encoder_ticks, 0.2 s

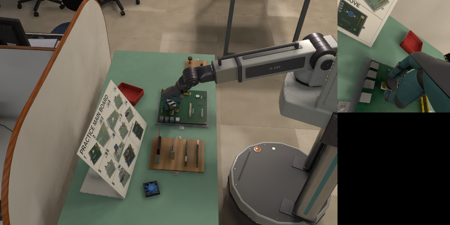R joints -32 81 79 -19 -56 38, 605 306 67, -11 -2 -99, 99 1 -11, 29, tips 15 26 122, 24 69 123, 6 69 123, -9 31 78, -18 33 69. Torso joints 688. Base. Camera 96 1384 1228, 31 -63 -71, -90 -44 0
1685,2967,79,1831,1411,2481,29,15,26,122,24,69,123,6,69,123,-9,31,78,-18,33,69,688,0,0,2048

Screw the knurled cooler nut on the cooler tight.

1737,2964,72,2054,1487,2030,28,16,25,122,24,69,123,6,69,123,-9,31,77,-18,32,70,688,0,0,2048
